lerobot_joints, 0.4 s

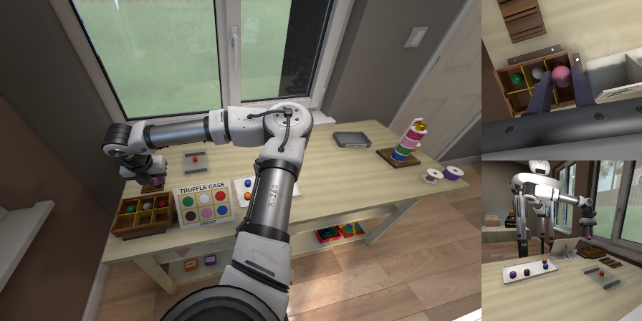R joints 39 108 -91 117 -92 80 85, 711 143 907, 30 -3 -95, -9 -100 0, 27. Torso joints 573. Base. Camera 250 -21 1371, 71 -19 -68, -26 -97 0
{"j1.pos": 39.3, "j2.pos": 107.8, "j3.pos": -90.6, "j4.pos": 117.1, "j5.pos": -91.9, "j6.pos": 79.7, "j7.pos": 84.8, "grip.pos": 24, "t1.pos": 573.4, "forward.pos": 0.0, "left.pos": 0.0, "turn_left.pos": 0.0}

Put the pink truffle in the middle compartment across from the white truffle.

{"j1.pos": 28.5, "j2.pos": 104.6, "j3.pos": -97.0, "j4.pos": 119.8, "j5.pos": -97.0, "j6.pos": 78.2, "j7.pos": 96.1, "grip.pos": 23, "t1.pos": 573.5, "forward.pos": 0.1, "left.pos": 0.1, "turn_left.pos": 0.0}
